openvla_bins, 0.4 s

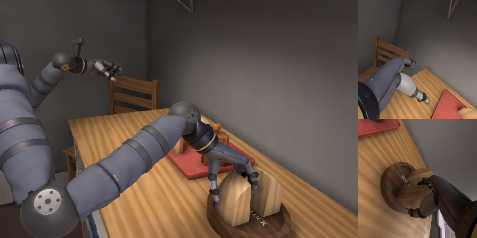R 125 178 713, 14 99 0, 89 -13 44, 66, tips 14 6 124, 21 87 125, 4 87 125, -12 87 121, -27 87 109. L -263 -188 1265, 86 46 23, -3 49 -87, 96, tips 15 12 123, 21 -106 124, 4 -106 125, -13 -107 122, -28 -104 102. Base. Camera 502, 4 -93 -35

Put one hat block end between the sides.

128 122 126 128 128 128 201 129 122 128 128 134 128 128 134 128 128 135 128 128 135 125 128 128 128 128 128 128 255 128 128 128 128 128 128 128 128 128 128 128 128 128 128 128 128 128 128
